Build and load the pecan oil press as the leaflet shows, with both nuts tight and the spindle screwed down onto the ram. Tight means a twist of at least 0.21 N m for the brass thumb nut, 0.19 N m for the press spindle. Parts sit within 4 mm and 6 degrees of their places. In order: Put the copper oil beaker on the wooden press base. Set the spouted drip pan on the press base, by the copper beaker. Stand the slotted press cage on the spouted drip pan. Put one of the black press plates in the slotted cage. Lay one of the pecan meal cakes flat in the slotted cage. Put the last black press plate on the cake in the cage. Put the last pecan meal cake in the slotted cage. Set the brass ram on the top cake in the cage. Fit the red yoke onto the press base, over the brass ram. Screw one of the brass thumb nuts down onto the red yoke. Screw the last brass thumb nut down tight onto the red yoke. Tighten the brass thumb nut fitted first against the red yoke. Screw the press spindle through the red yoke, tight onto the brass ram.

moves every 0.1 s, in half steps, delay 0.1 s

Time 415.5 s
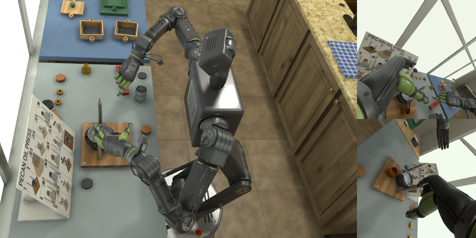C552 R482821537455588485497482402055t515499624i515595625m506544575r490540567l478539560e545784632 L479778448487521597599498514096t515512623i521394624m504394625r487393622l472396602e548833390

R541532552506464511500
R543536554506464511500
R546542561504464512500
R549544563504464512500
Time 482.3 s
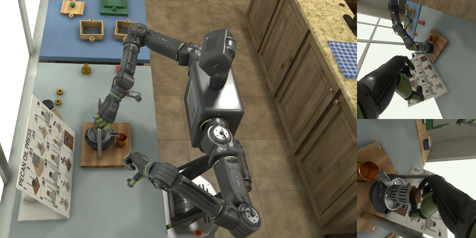C552 R460832489438578491512498401024t517520607i517574608m506544567r490541559l478541553e493788592 L495798413438578493511500401033t515486609i516419610m506457574r490460566l479461560e591783368

R502498502t498494501i499505501
R502496502t499493503i499506503m500500503r500500502l500499502
R505494503t500496502i499503502m500500505l500499504
R513482504m500500506
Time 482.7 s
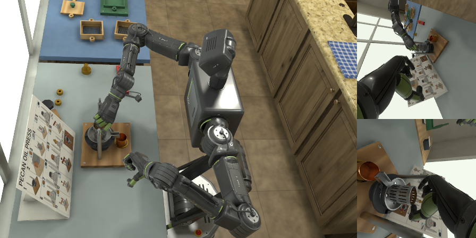C552 R460831489438578491512498401034t516513609i516580610m506544569r490541560l478540555e493788592 L495798413438578493511500401033t515486609i516419610m506457574r490460566l479461560e591783368

R523468504r500500502l501499504
R539466506m500500503
R552472508t499501500r499500502
R548480507r499500502
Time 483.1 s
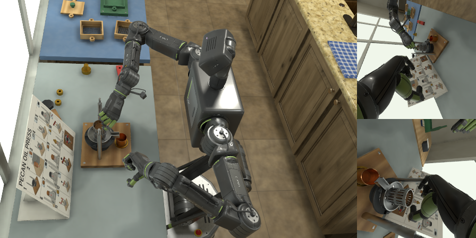C552 R468825489438578491512498401034t516513609i515580610m506544574r490541563l479539559e494785594 L495798413438578493511500401033t515486609i516419610m506457574r490460566l479461560e591783368

R535484504r500500502
R519490503r500500502
hold
R502500502r500499501
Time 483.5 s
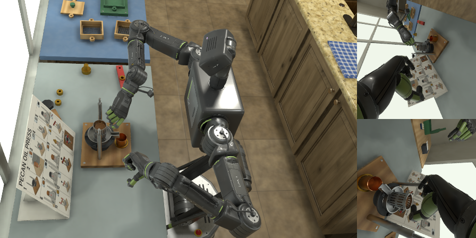C552 R472823490438578491512498401033t515514609i515580610m506544574r490541565l479539559e494785594 L495798413438578493511500401033t515486609i516419610m506457574r490460566l479461560e591783368

Rr500499501
Ri500500501
R503498504t501498504i500503505m500500504
Rt503492511i502511512m499503522
Rt501483514i503520513m498525542
Rt497479509i505520507m499549542
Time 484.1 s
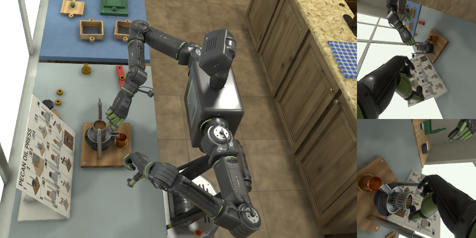C552 R472824490438578491512498401043t517508617i516589620m506544590r490540566l479539559e494785594 L495798413438578493511500401033t515486609i516419610m506457574r490460566l479461560e591783368

Rt499484503i506509503m501556526
Rt500492500i505504500m502535507
Rt500497499i503501500m501518500
hold
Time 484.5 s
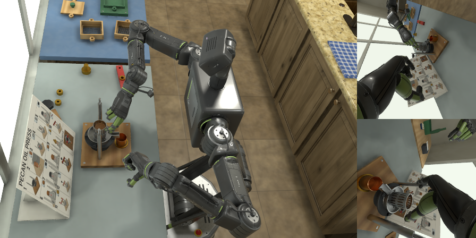C552 R472824490438578491512498401096t516488623i523605625m506601625r490540566l479539559e494785594 L495798413438578493511500401033t515486609i516419610m506457574r490460566l479461560e591783368

R507496503t499506501i501494501m500493500
R523486504t500516502i500488501m500487500
R541478514i500487500m500488500
R540492544i500490499m500488500
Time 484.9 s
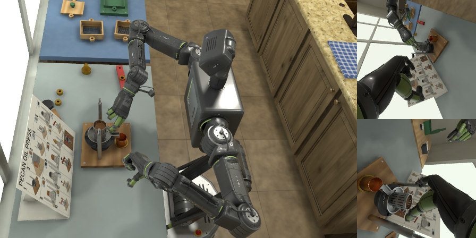C552 R475822490438578491512498401082t515498625i523595626m506595625r490540566l479539559e494784595 L495798413438578493511500401033t515486609i516419610m506457574r490460566l479461560e591783368

R524510575i500489500m500488500e548500571
R497520594t500502498i500487500m500488500
R473522598t500507499i500488500m500490500
R461524597t500510500i500495500m500495500
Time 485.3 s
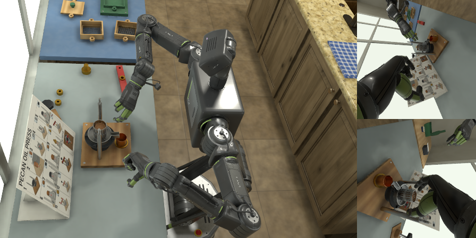C552 R478824507437577491512498401059t515506625i523580625m506580625r490540566l479539559e509785613 L495798413438578493511500401033t515486609i516419610m506457574r490460566l479461560e591783368

R459524596t500511500i500497500m500496500
R458522594t500502500i500498500
R456524594t500502500i500499500
R456522594t500502500i500499500m500499500
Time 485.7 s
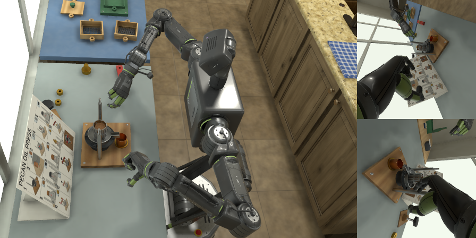C552 R468830527438578491512498401045t515515625i523575625m506575625r490540566l479539559e526785625 L495798413438578493511500401033t515486609i516419610m506457574r490460566l479461560e591783368

R457524596502502500500t500506499i500497499m500497499r500500498l500501498
R456522594t500502500i500499500m500499500r500500501l500501500
R458522594t500501500i500501500m500501500r500500501l500500501
R458522594
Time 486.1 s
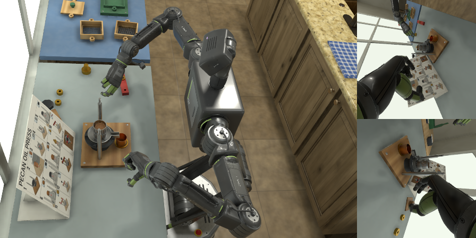C552 R458835548438578492511498401040t515518624i523574625m506574625r490540566l479539559e536786630 L495798413438578493511500401033t515486609i516419610m506457574r490460566l479461560e591783368

R456522594
R456522594
R458524592
R458524592
